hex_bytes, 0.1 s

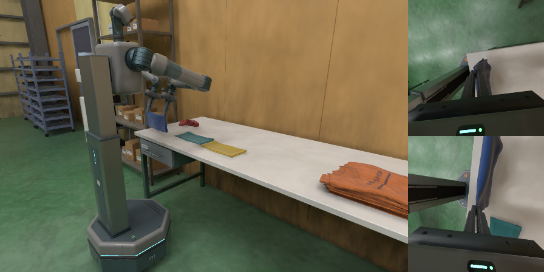R -307 392 1809, -27 93 -25, 67 37 64, 4. L -466 391 1976, -28 92 -26, 67 38 64, 7. Base. Camera 1356, 0 30 96, 100 1 0

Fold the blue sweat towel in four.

800800800800800800FFF800800800800800800F6A800800800
